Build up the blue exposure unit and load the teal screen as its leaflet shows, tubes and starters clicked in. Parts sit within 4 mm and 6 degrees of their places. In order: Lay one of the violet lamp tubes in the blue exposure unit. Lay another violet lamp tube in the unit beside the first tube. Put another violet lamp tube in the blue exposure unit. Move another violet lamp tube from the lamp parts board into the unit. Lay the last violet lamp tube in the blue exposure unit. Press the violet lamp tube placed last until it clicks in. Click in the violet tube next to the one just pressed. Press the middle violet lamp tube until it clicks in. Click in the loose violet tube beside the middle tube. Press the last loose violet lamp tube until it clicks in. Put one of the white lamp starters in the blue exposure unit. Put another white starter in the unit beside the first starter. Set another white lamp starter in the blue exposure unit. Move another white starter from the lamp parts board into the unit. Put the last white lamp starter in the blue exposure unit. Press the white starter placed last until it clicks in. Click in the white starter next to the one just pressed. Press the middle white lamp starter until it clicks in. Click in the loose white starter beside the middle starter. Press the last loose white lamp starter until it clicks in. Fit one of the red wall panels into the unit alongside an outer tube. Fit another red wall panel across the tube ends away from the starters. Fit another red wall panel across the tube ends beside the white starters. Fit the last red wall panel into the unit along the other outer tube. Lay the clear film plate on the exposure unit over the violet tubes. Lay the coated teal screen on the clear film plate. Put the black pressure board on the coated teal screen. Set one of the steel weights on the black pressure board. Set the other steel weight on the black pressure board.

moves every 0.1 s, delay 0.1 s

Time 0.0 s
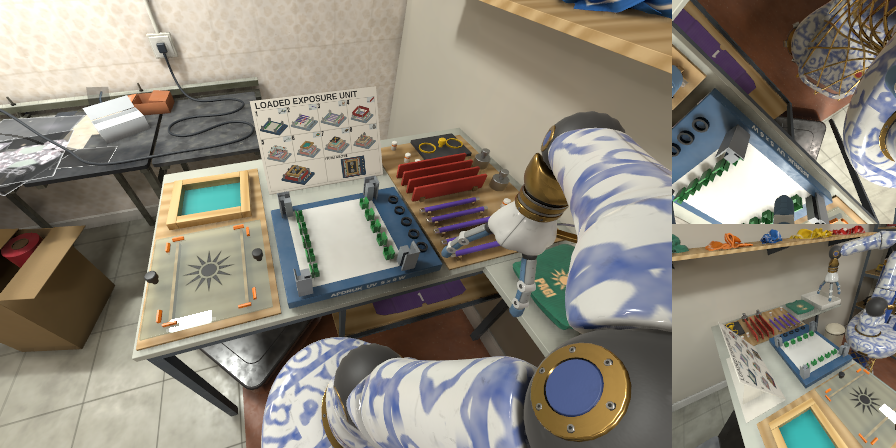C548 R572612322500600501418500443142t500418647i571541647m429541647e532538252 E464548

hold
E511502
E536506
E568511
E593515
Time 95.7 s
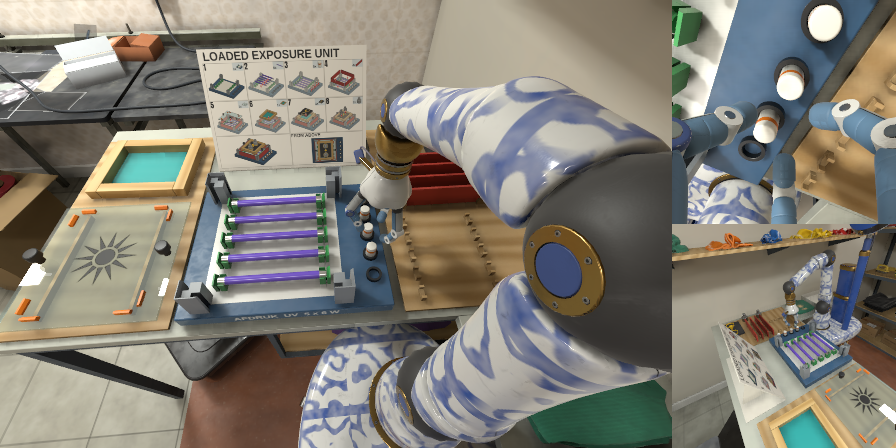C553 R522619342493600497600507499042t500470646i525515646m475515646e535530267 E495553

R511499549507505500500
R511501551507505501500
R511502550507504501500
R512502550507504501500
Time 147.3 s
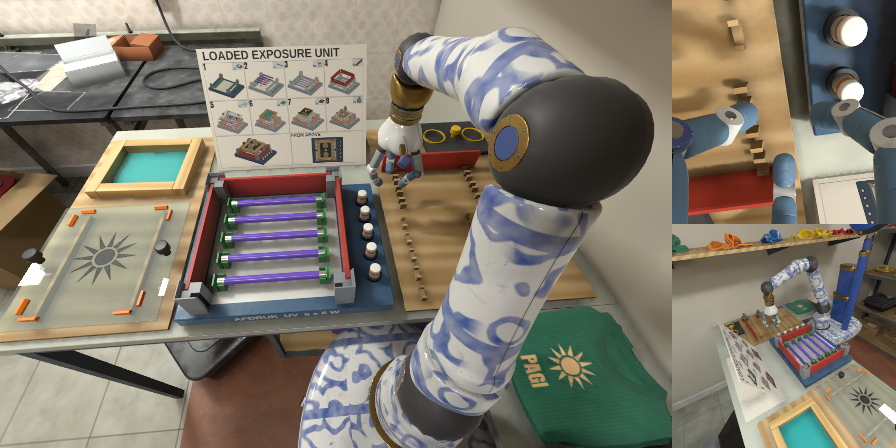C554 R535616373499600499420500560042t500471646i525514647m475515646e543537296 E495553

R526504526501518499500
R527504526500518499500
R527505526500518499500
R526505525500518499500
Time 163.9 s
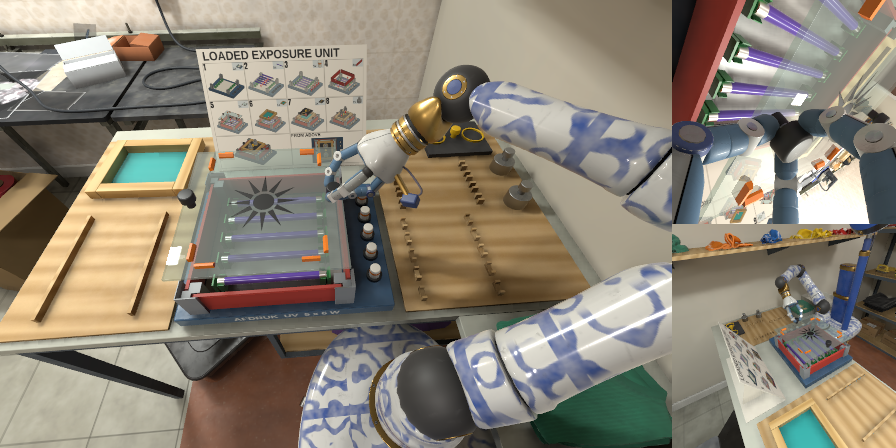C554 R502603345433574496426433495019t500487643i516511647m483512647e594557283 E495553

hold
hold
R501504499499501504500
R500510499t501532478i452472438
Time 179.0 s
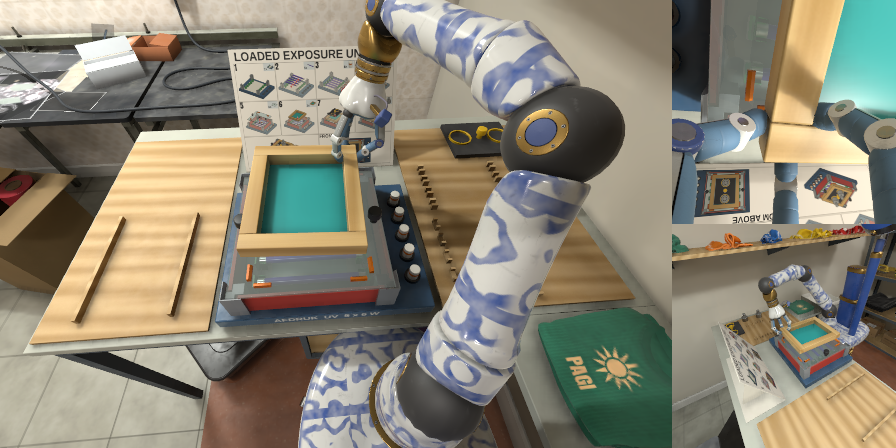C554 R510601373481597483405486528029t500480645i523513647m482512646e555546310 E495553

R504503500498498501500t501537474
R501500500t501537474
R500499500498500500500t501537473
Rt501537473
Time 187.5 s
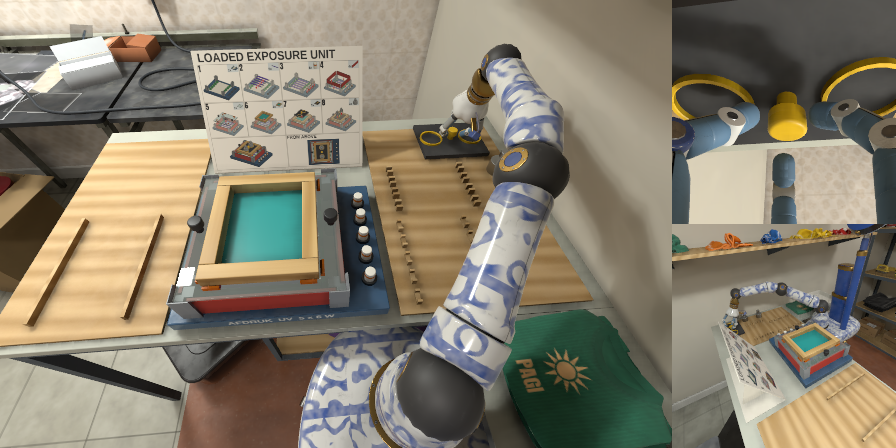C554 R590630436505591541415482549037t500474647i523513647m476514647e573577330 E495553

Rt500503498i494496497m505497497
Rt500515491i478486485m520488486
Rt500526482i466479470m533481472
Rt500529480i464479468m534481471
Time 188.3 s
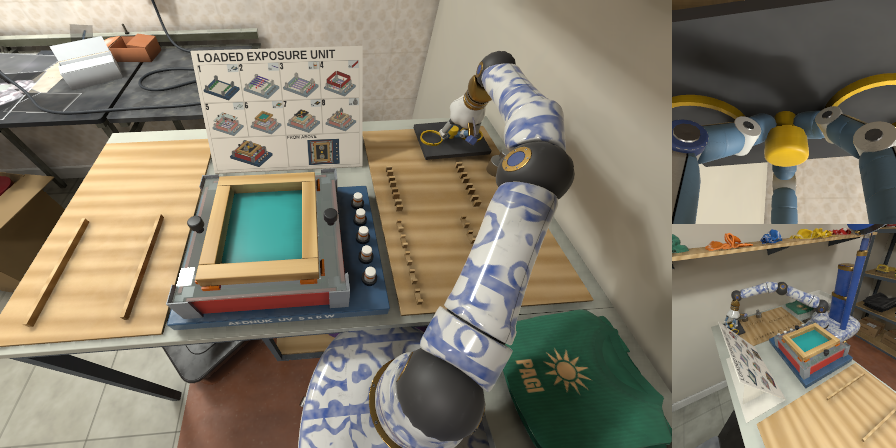C554 R589632435506591541415483549014t500485643i514508644m487508643e574577329 E495553

R500489499
R499477497
R498465494
R498456492t500526482i465480467m533480471
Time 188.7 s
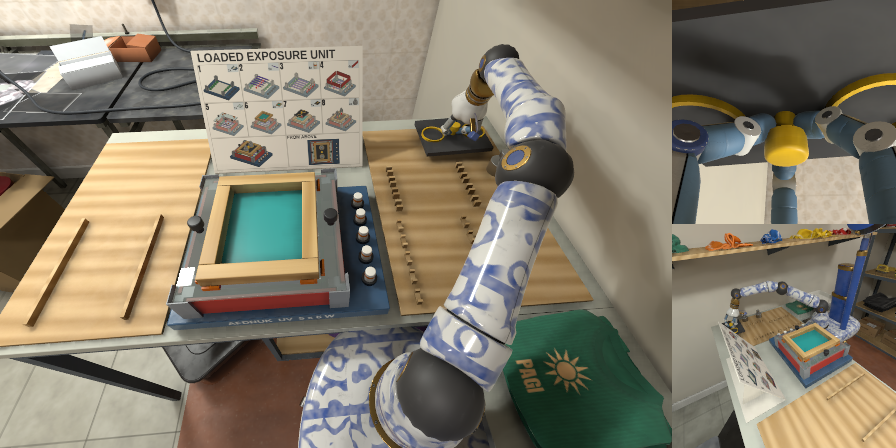C554 R589627435506591541415483549014t500485643i513508644m487508643e573576329 E495553

R496453491500499500500t500530478i462478460m536478464
R490455489500496499500t500533474i459476453m539477458
R483460484498493499500i459476454e495485491
R472472479497489499500t500531476m538478459e499480485
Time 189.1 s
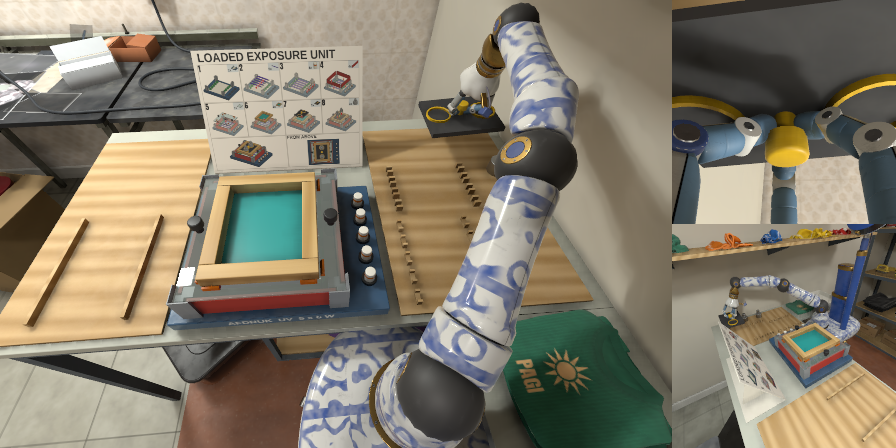C554 R587608431505591542413483547012t500487642i513507643m487507642e569569327 E495553

R463485476496486499500t500530477
R459492473496484499500
R459495472496484499500
R460496470497484500500
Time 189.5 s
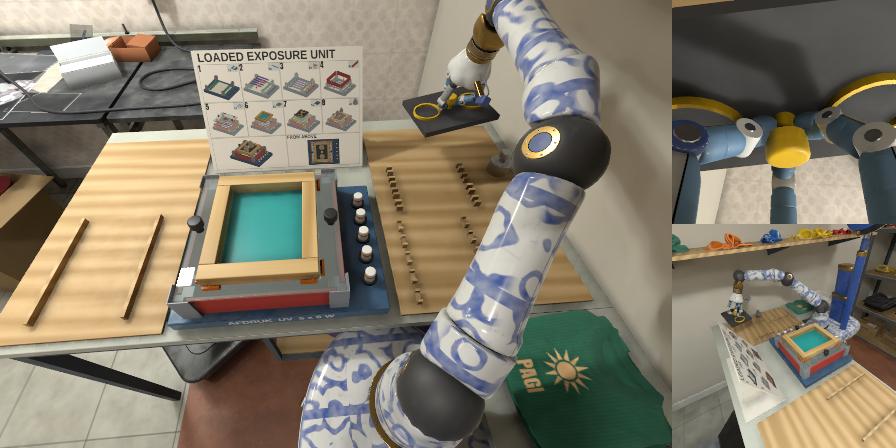C554 R572600421500593537406487531012t500487641i513508643m488507642e569559318 E495553

R461496469497485500500
R462495469497485500500
R461496469497485500500
R461496469497485501500
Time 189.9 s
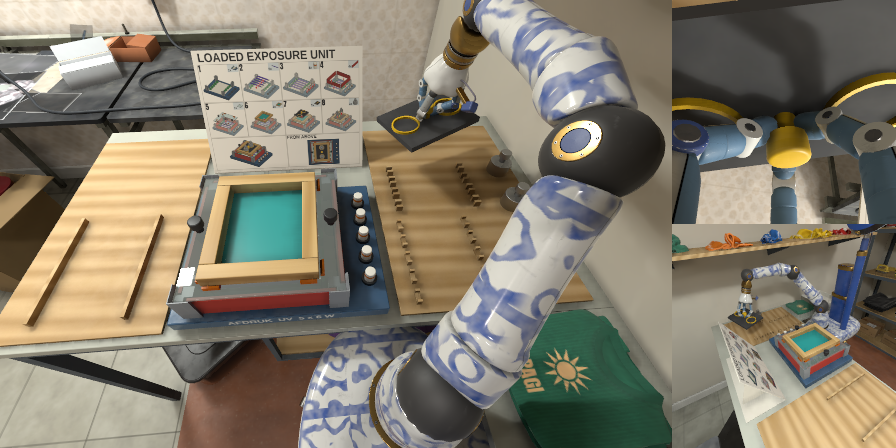C554 R555599408493594532401489509012t500487641i513508643m488507642e567550308 E495553

R461496469497485501500
R462496469498485501500e496489483
R461495469499485501500e496490483
R462495469499486502500
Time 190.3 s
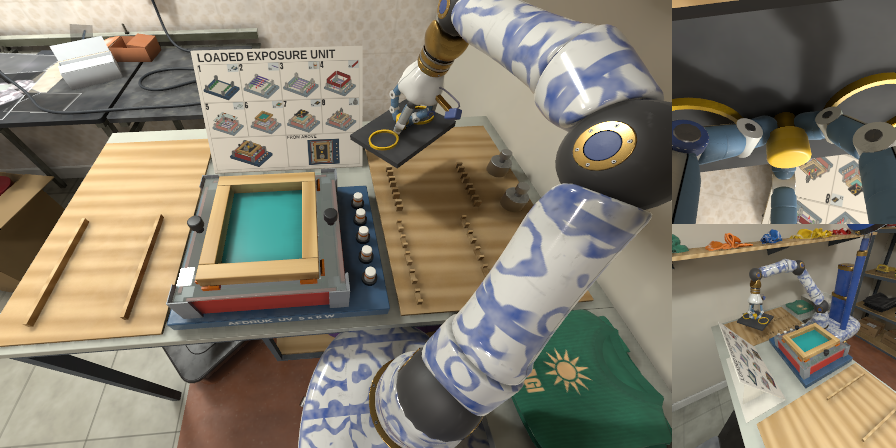C554 R537599395486596526401489488012t500487641i513508643m488507642e564543299 E495553

R462496468498485502500
R462496468498485502500t500529478i460476453m539478459
R462496469499485502500
R462496469500485502500
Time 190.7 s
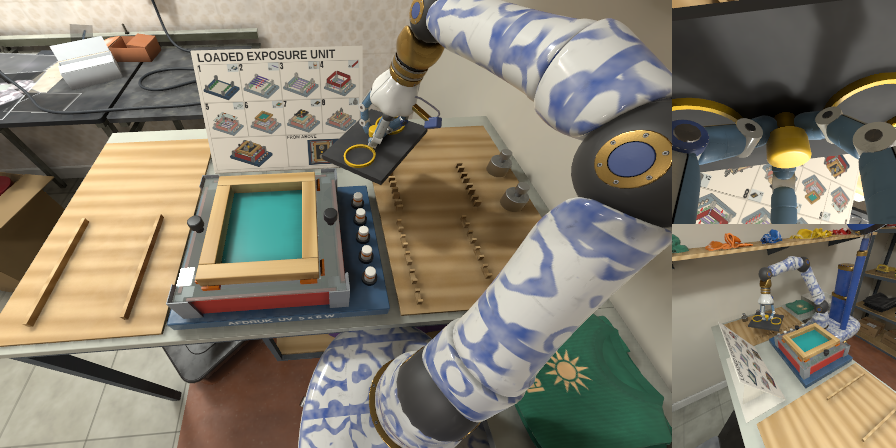C554 R520597381479596520407487467012t500487641i513508643m488507642e561539292 E495553

R462495469500485502500
R462495469500486503500
R463496470500486503500
R463496469500485503500
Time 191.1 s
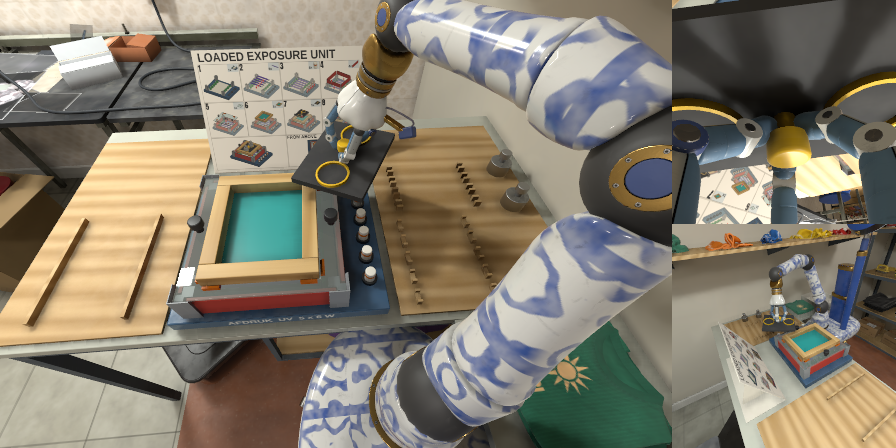C554 R503596368473595515416485447012t500487641i513508643m488507642e557536286 E495553

R463495469500486503500
R463495469501486504500t500529479
R462496469501486504500
R463496469501486504500
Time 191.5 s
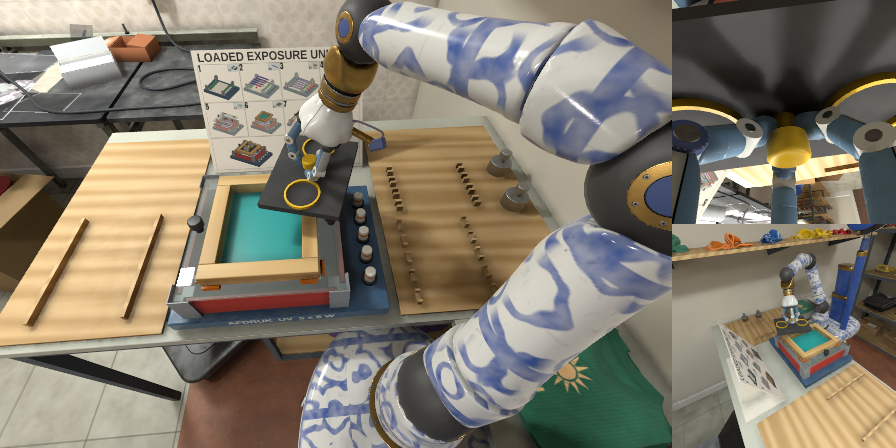C554 R486596355467594509430482431012t500487641i513508643m488507642e557535284 E495553

R464498470501486504500
R469505475501488504500
R476511481501491503500t500529480i459477452
R487508489501495502500
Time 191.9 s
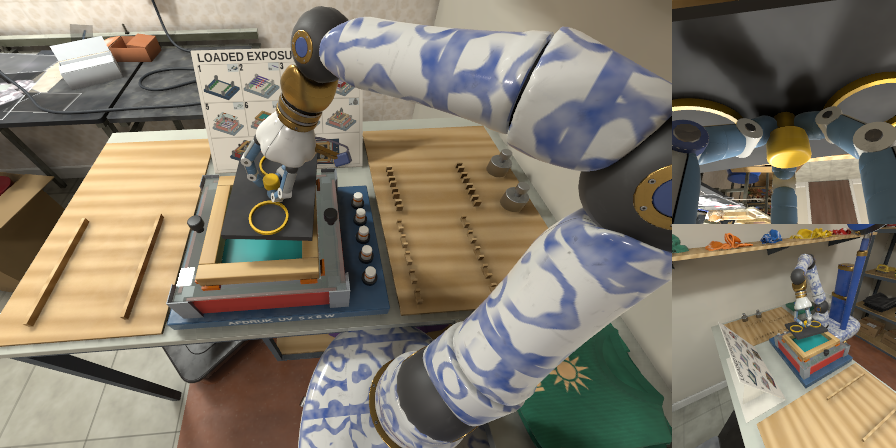C554 R470596343461592504447481418012t500487641i513508643m488507642e556536286 E495553

hold
R500499500
hold
R500500500499500500500
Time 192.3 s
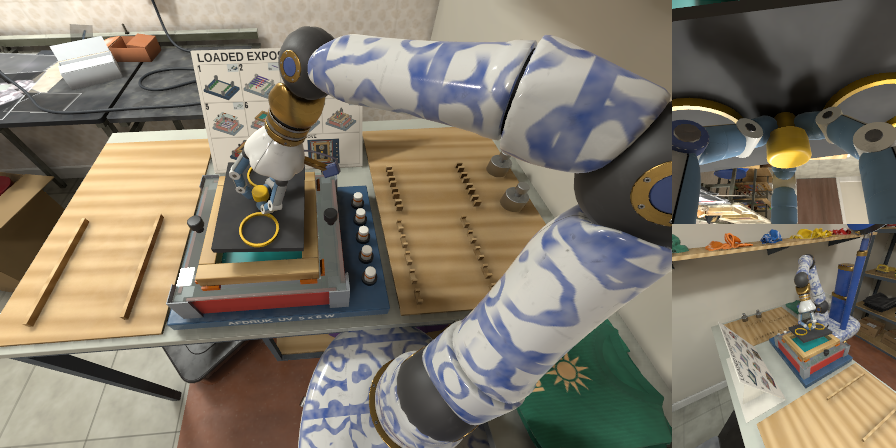C554 R467599340460591503451481415012t500487641i513508643m488507642e556536287 E495553

R498504501496499499500
R495507502494498498500e484499509
R494509503493498497500
R495510502494498497500
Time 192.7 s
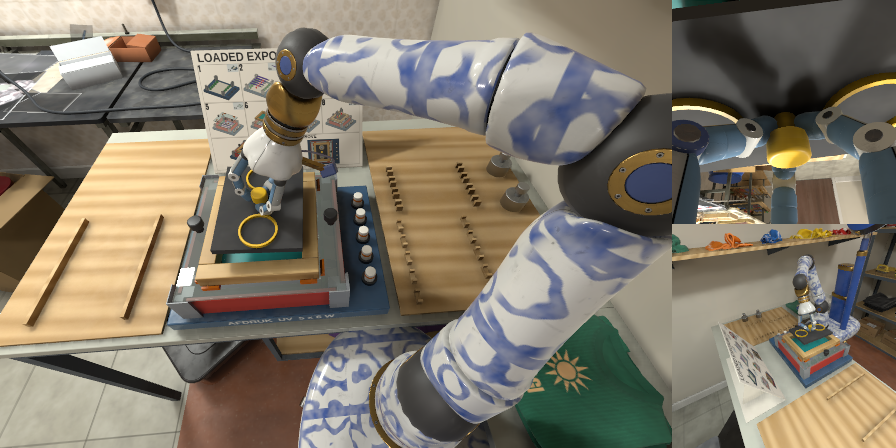C554 R466601340461592497452477416012t500487641i513508643m488507642e553536289 E495553

R497511501497499498500
R499510500499500499500
R500506499
hold
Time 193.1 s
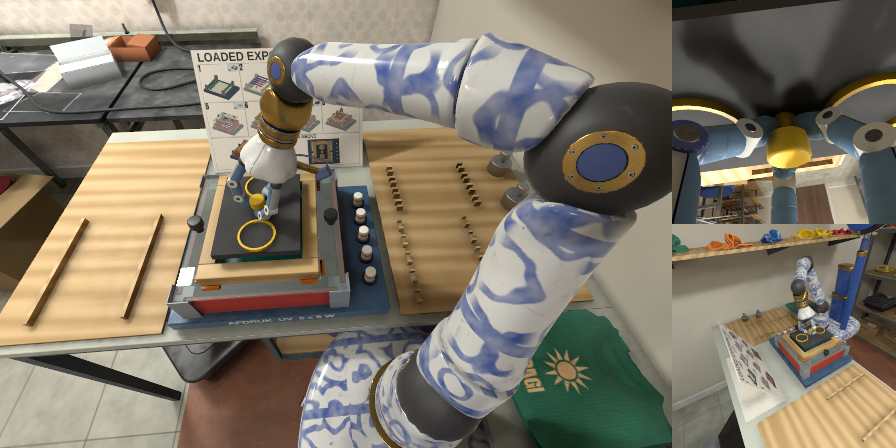C554 R464605340464593491452473416012t500487641i513508643m488507642e550537294 E495553

R500499500t500528481i459476451m539479459
hold
hold
R500499501
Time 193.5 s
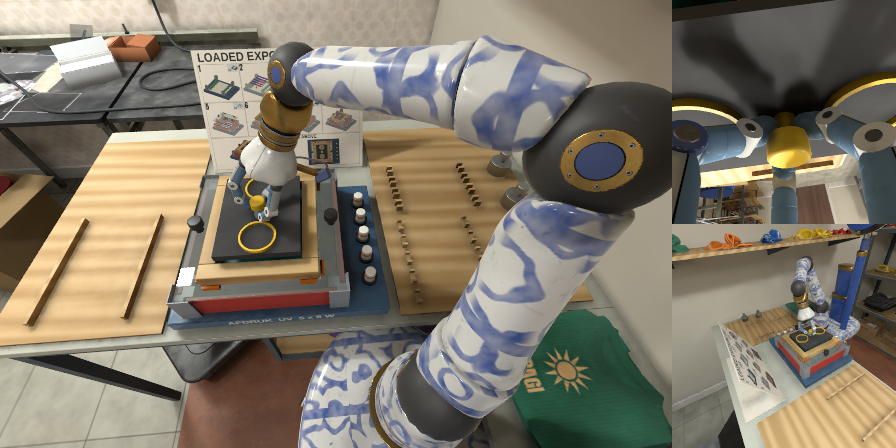C554 R464606340464593491452473416012t500487641i513508643m488507642e550537294 E495553

R499500502
R499502502501501499500
R500504501
R500505500500500500500
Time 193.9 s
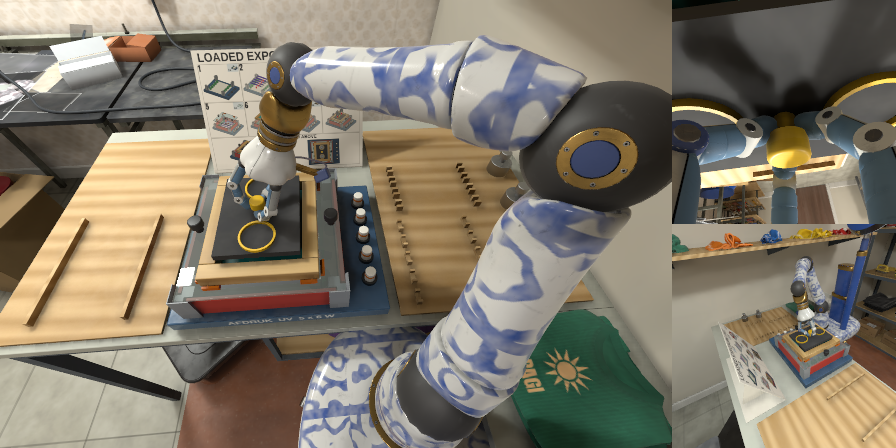C554 R464607341464593492451474416012t500487641i513508643m488507642e549537294 E495553

R500505500
R500506500t501527482i459476450
R500506500
R500505500
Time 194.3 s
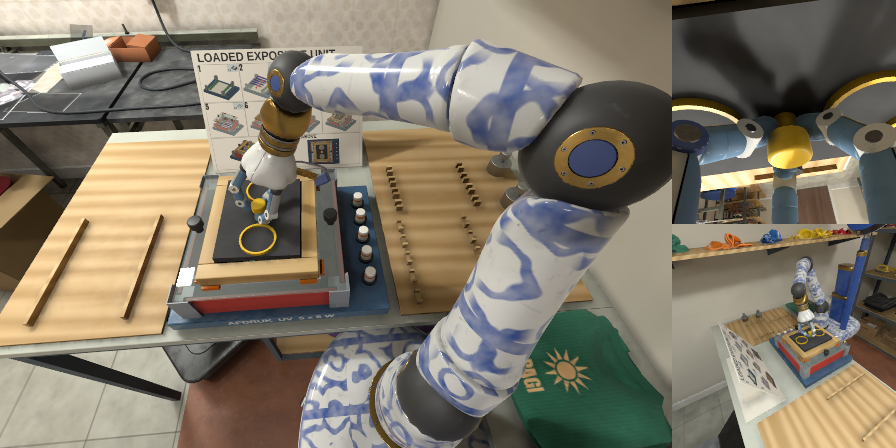C554 R464609341464593492451474417012t500488641i512509643m489508642e549537295 E495553

R499505500
R500505499t501523486i464471453m532482464
R500506499
R501506499t501521488i466468454m531483465
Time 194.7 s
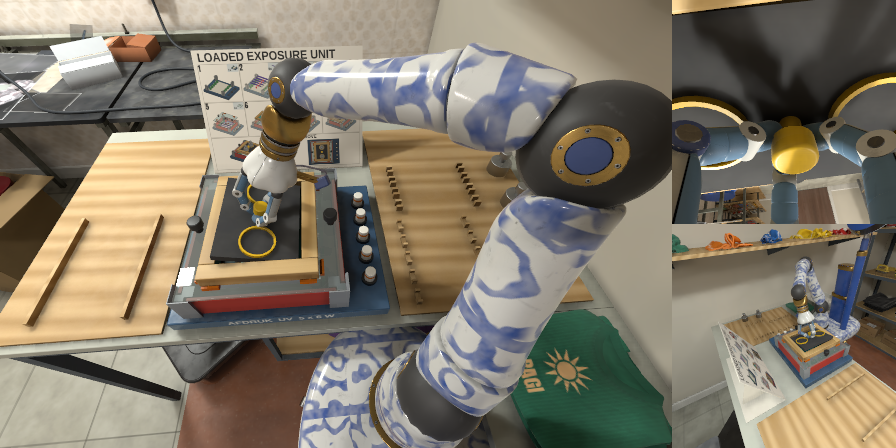C554 R464611341464593493452475416005t500491638i507514641m494504640e549537296 E495553

R501506499t501520490i469469453m529483468
R501507499t501519491i469469455m529481465
R501498500500500500500
R502496500499500500500t500525483i468472460m530481464
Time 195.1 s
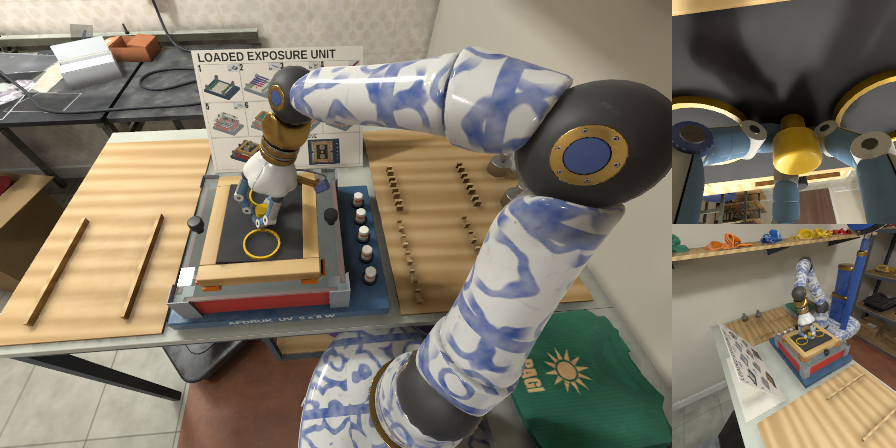C554 R464613341464593494451476416000t500494636i503512639m498503638e549537296 E495553

Rt500527482i467472460m532481463
R501500500t500529481i467472458m533480461
Rt500529480i466470456m534479459
Rt500530479i466470455m536478457
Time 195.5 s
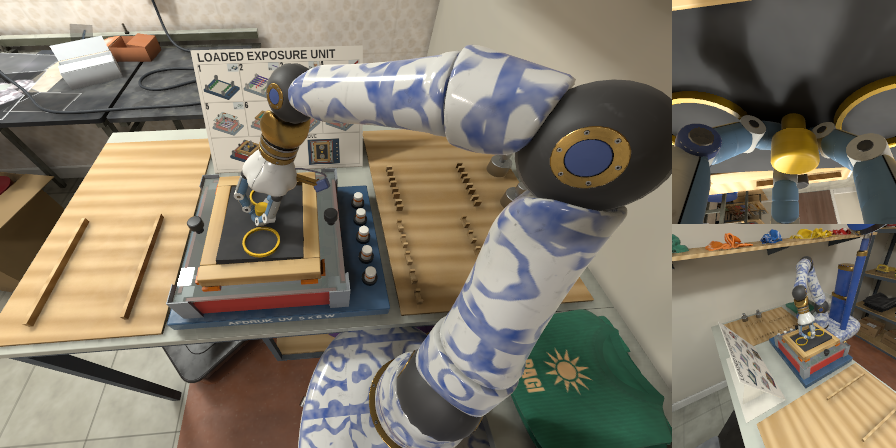C554 R464612341465594495451477416000t500495638i501511640m497503640e549537295 E495553

Rt500529479i465470454
R501500498497500501500t500521483i471474465m528483469
Rt500499499i493487491m505496494
Rt500475507i520503504m479511505
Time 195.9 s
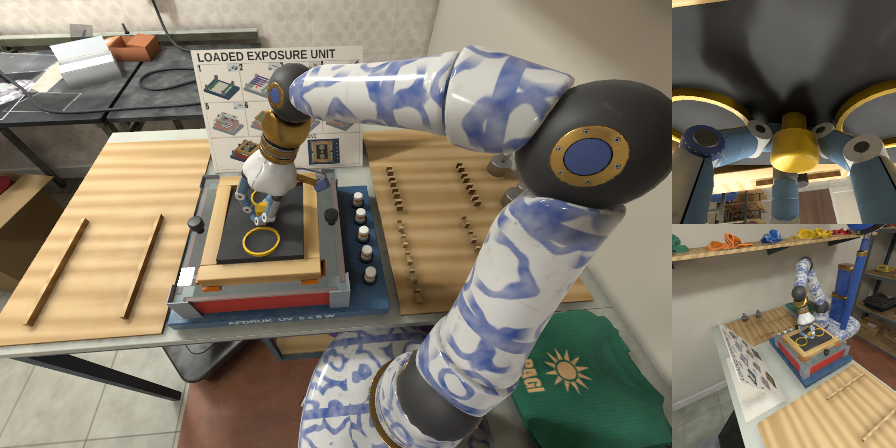C554 R464612341464593494451476416000t500498639i501512642m497502641e549537296 E495553

R502498499t500470508i527508505m474515506
Rt500466509i527508506
R502499501500500500500t500475504i519506502
Rt500478503i511501501
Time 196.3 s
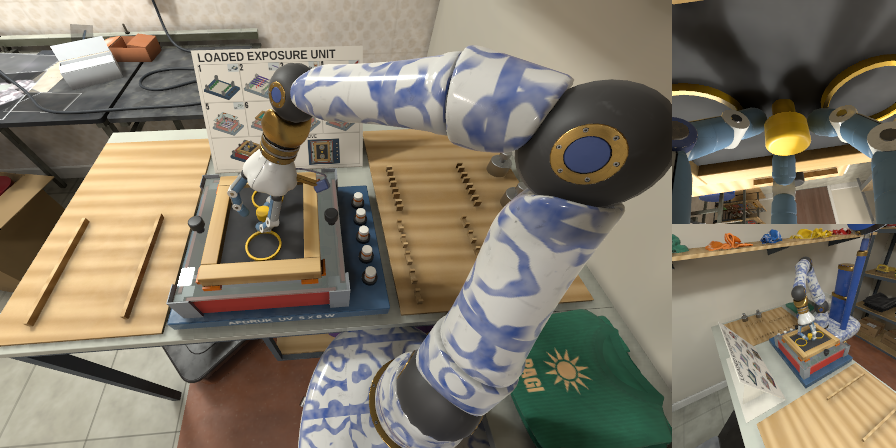C553 R464612341464593492452474416037t500476644i522516646m476514646e549538297 E495553

Rt500478504i512502502
Rt500478504i512502502
Rt500478504i511502502
Rt500477504i512502502
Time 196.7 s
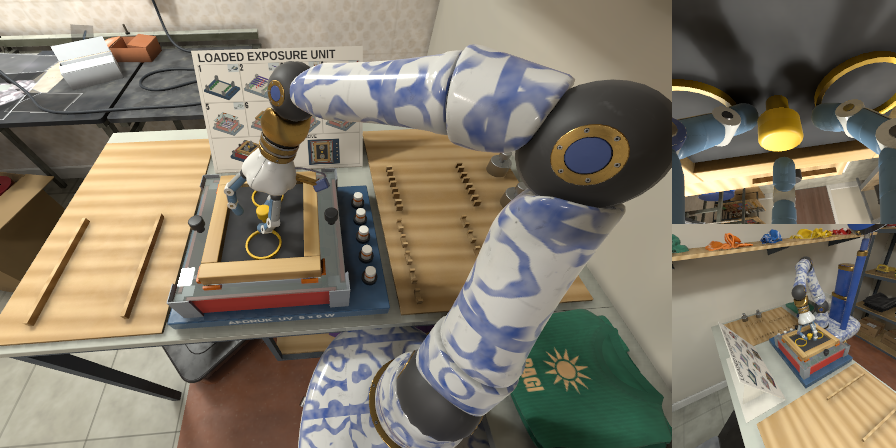C553 R463611341464593492452474416045t500471644i525516645m471517646e549538297 E495553

Rt500476504i512502503
Ri505501502
Rt500476504i496500500
Ri493499499
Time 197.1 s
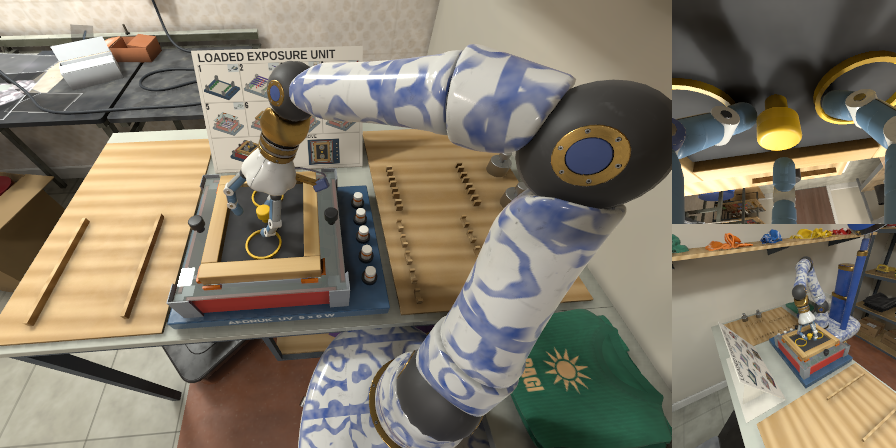C553 R463611340464593492452474416053t500470644i536518648m471517646e549537296 E495553

Rt500475504i494499499
hold
R503496504t500475504
R503487504t500475504
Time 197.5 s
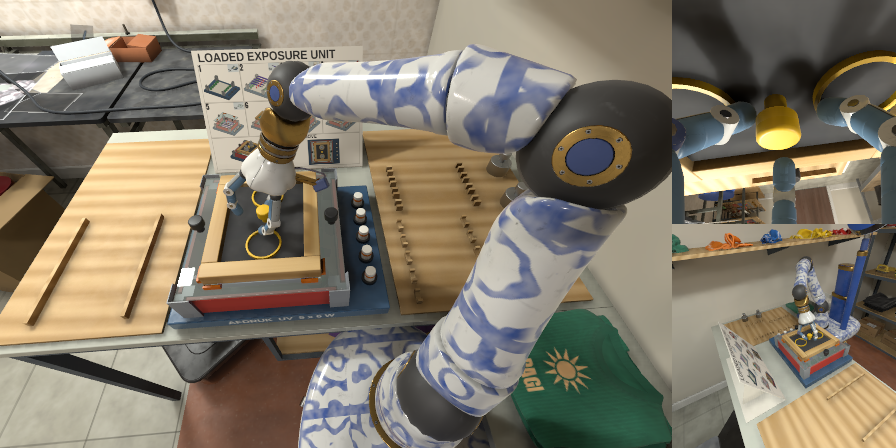C553 R463611340464593493452475416049t500470645i530517647m471517646e549537296 E495553

R502481504
R501479502t500491501
R500484500t500514499
Rt500519498
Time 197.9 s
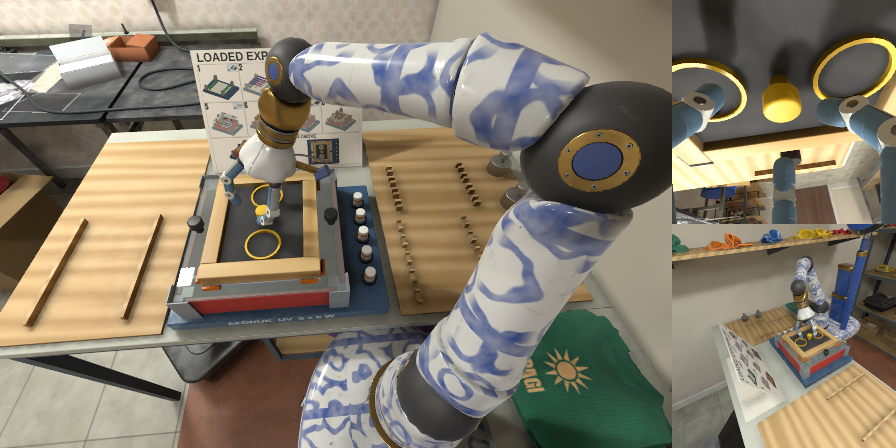C554 R464604341464593492451474417065t500446649i529517647m471517646e549537294 E495553

Rt500516498
hold
hold
R502504498
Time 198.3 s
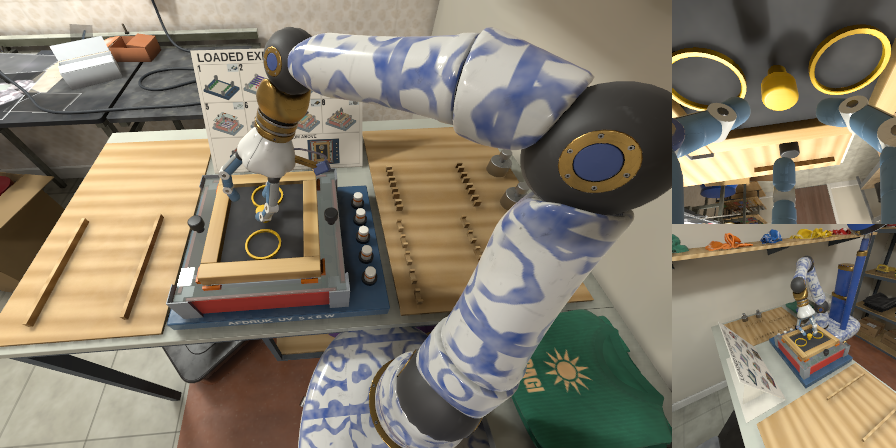C554 R464602341464593492451474417052t500465647i529517647m471517646e549537294 E495553

R504508497
R505510496
R505510496
R503507496
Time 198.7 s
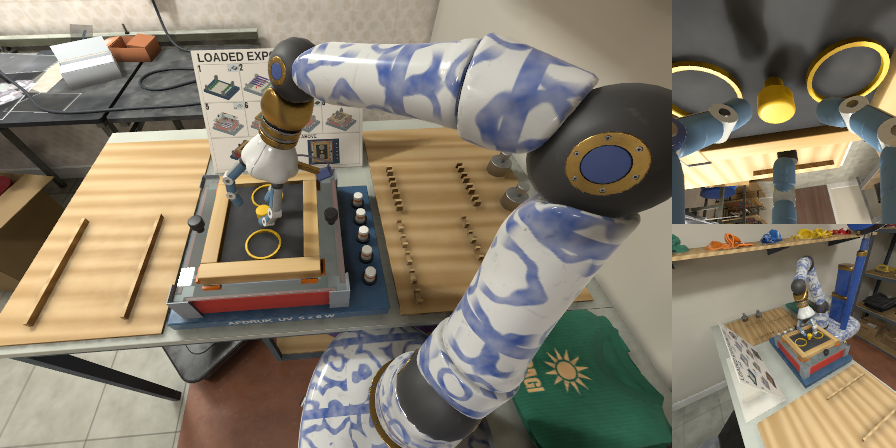C554 R465605340464593492451474417051t500466647i529517647m471517646e550536293 E495553

R500503496
R498500496
R498499496
hold
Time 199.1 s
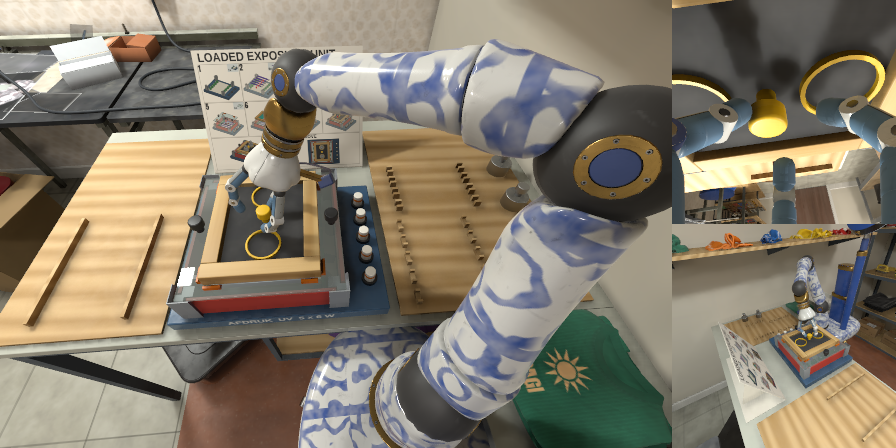C554 R466607338464593492451474417052t500466647i529517647m471517646e551536292 E495553

R499500499
hold
Rt500502499
hold
R500500499
R499500498
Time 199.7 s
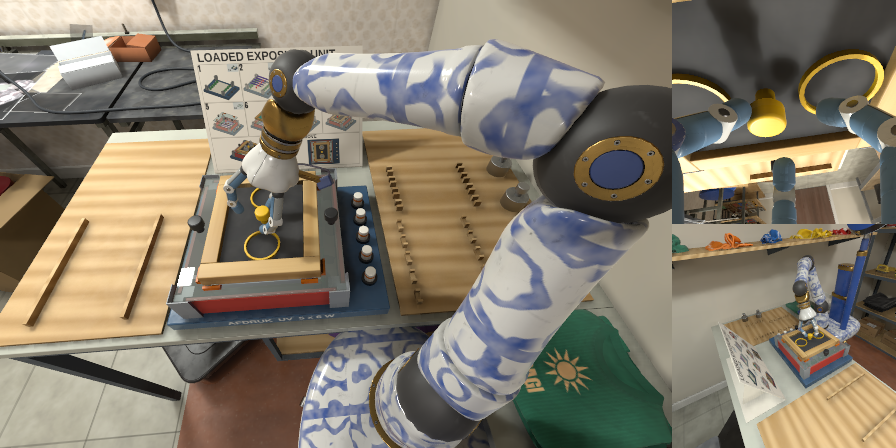C554 R465607338464593492451474417052t500466646i529517647m471517646e551536292 E495553

hold
hold
R500498500t500503500
R501495501
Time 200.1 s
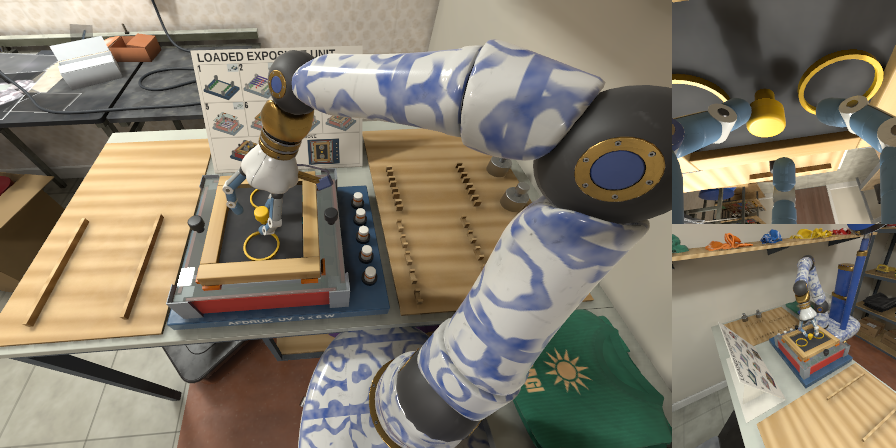C554 R465607337464593492451474417052t500466646i529517647m471517646e550536291 E495553

R501486501
R501475501
R501467500t500500499e497497492
R501466500t500499500e496497492
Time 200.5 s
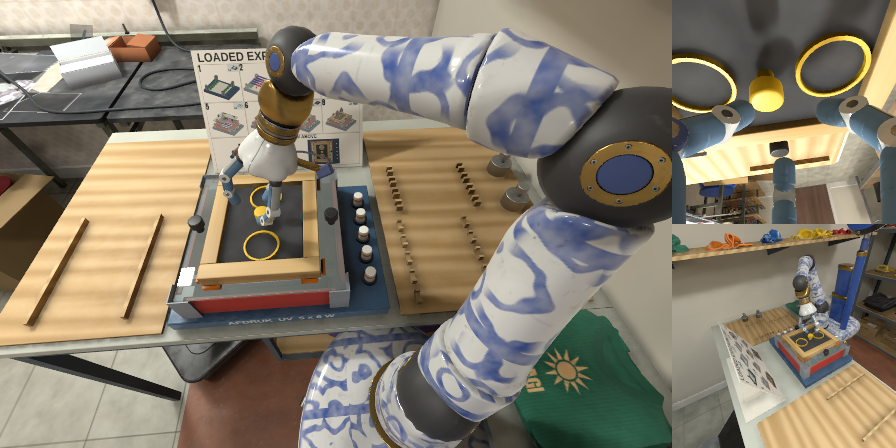C554 R465599338464593492451474417050t500468646i529517647m471517646e551536290 E495553

R500477500500499500500t500498500
R500491500
hold
hold
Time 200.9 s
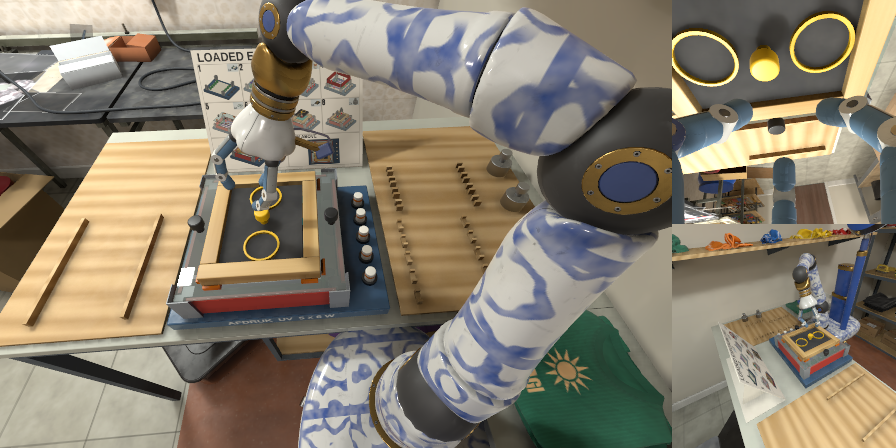C554 R465591337464593492452474416051t500466646i529517647m471517646e549535288 E495553

hold
R500504500e500504500
R500511500e500511500
R500517500e500517499
R500517500e500518499
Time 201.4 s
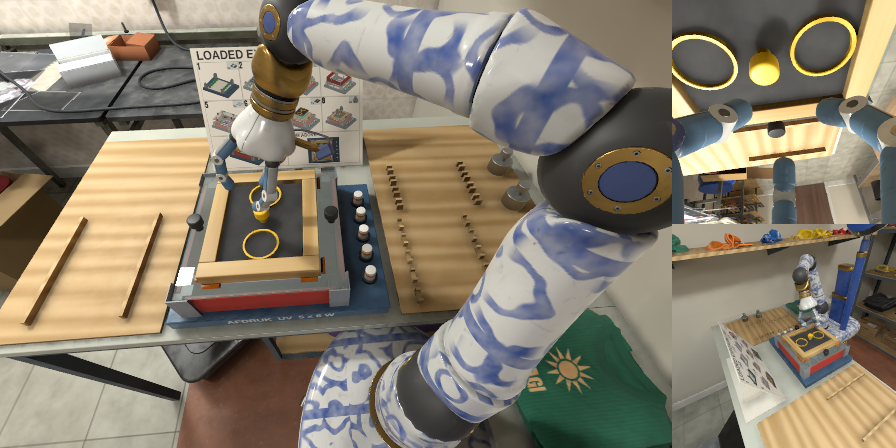C554 R465591337464593492452474416051t500466646i529517647m471517646e549535289 E495553

R500512500e500513500
hold
hold
hold
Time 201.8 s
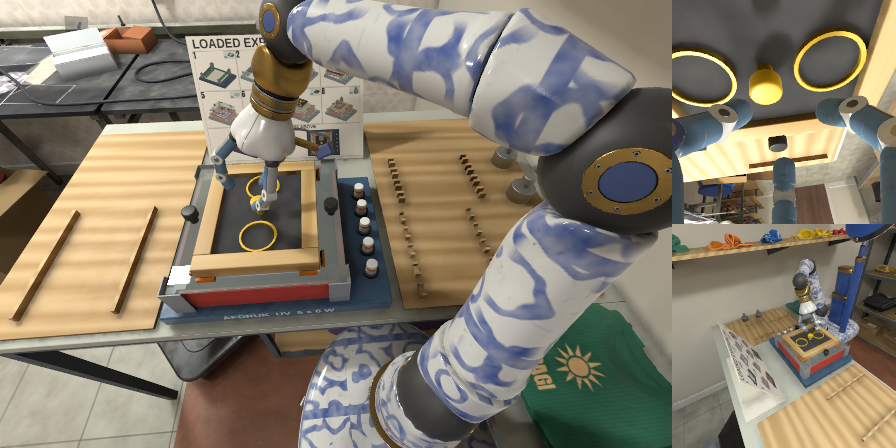C554 R465591337464593492452474416051t500466646i529517647m471517646e549535288 E495553

hold
R516502505500503499500
R533504510499506498500
R544504514498507497500
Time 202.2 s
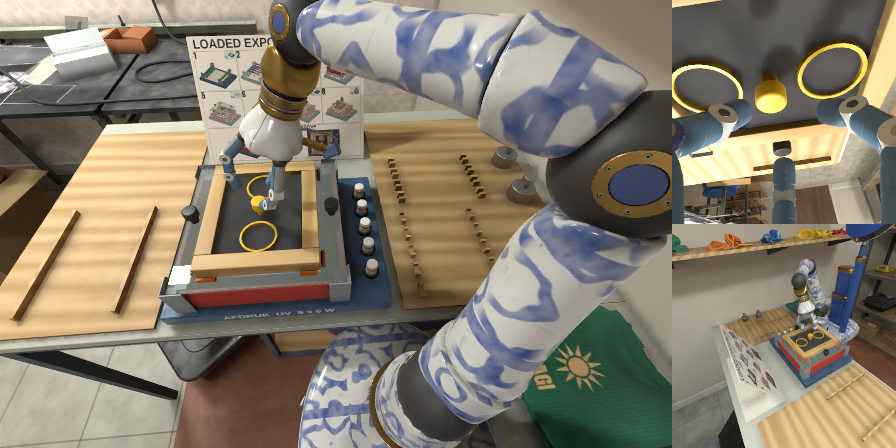C554 R470592339465593493449475418051t500466646i529517647m471517646e551535288 E495553

R548506515498508495500
R551506516498508495500e517503491
R551506516498508495500e515503491
R550507516498508495500e513503493
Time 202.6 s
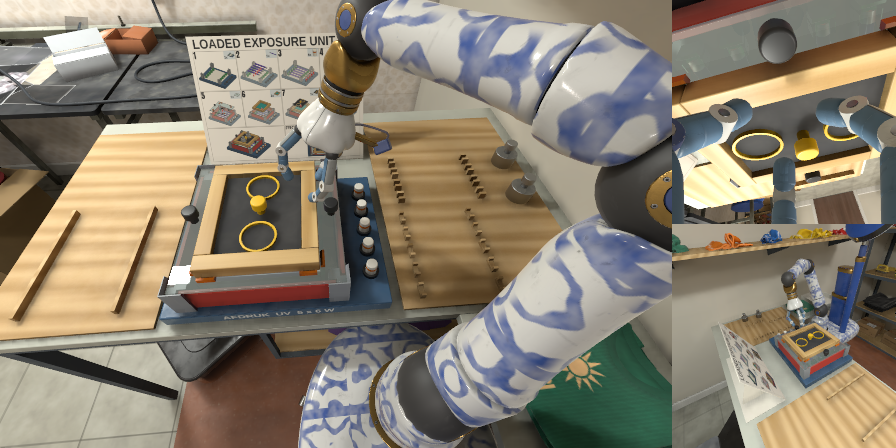C554 R492594345469595494438475426051t500466646i529517647m471517646e560536284 E495553

R551507516498509495500e512503494
R551507516499509495500e511503495
R551507516499508495500e510503497
R550507517499508495500
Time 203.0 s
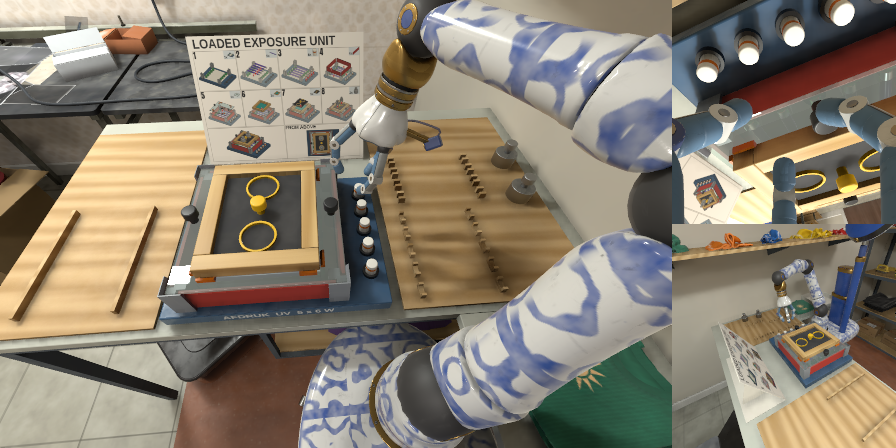C554 R514597352475597495427477435051t500466646i529517647m471517646e566538282 E495553

R551507517499509495500
R551507516499509495500
R551507517499509495500
R550507517499509496500
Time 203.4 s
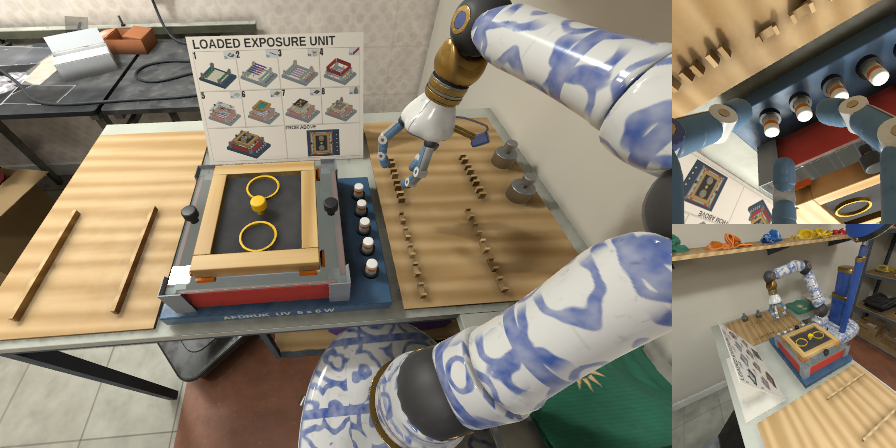C554 R537600359480598496418481446051t500466646i529517647m471517646e571540282 E495553

R551507517499509495500
R551507517500509495500
R550507517500509495500
R550507516500509495500
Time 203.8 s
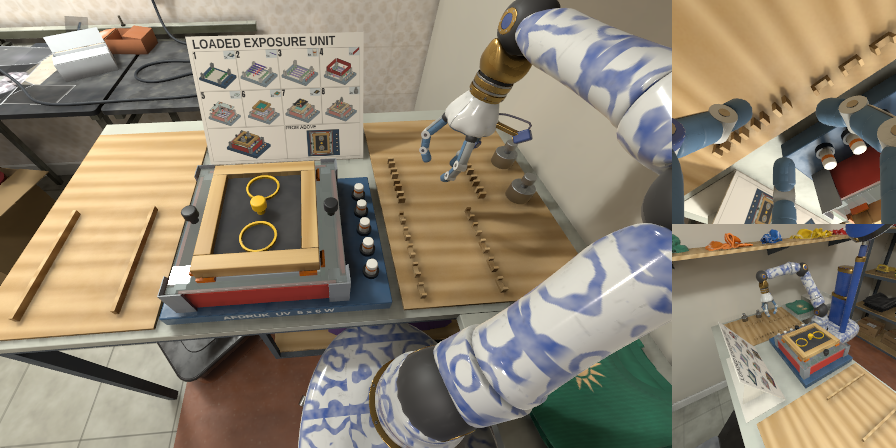C554 R559603365485599497410485458051t500466646i529517647m471517646e576544285 E495553

R550508517500509495500
R552508517500509496500
R552508517500509496500
R550507517500509495500
